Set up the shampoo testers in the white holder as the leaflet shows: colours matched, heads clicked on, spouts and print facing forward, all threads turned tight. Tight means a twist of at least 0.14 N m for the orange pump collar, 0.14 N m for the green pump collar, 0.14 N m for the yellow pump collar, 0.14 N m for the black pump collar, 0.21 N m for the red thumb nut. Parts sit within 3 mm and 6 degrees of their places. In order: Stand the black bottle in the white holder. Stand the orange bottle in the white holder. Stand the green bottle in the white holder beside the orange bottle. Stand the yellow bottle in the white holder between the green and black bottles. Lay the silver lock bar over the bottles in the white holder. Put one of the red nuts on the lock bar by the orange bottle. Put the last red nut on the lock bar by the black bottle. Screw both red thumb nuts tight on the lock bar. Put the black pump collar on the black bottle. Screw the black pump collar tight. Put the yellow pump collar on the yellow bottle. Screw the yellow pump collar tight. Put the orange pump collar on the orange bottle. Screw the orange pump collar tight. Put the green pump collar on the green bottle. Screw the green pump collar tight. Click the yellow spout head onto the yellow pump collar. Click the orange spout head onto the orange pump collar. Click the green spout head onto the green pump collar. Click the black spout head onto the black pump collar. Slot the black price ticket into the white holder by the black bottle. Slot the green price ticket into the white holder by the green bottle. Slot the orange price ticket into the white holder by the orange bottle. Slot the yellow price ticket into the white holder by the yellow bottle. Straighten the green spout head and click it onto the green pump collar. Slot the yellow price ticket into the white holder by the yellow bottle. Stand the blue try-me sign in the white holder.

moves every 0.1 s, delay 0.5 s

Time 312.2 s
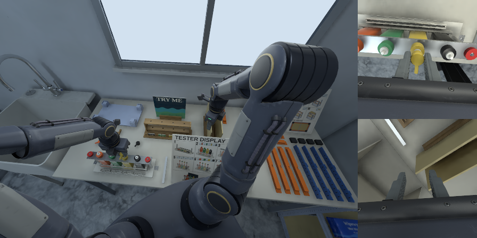C552 R541648356500600500557500582041e545533302 L430658320500600500599500490023e407546267 E475552

hold
L500500499
L500502499502500499500
L501504499505500499500
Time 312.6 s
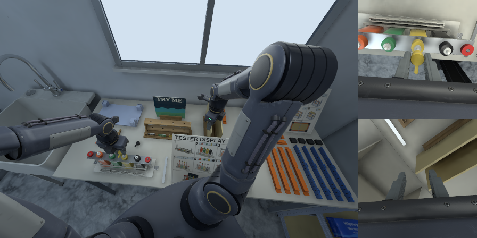C552 R541648356500600500557500582041e545533302 L430654320500600499599500490023e407545265 E475552

L500506499506500499500
L500507499506500499500
L500507499
L500506499502500500500
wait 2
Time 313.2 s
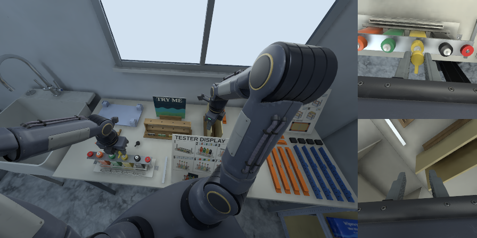C552 R541648356500600500557500582041e545533302 L430656320501600505599500490023e407545264 E475552

hold
L500501499
L501503499
L501505499
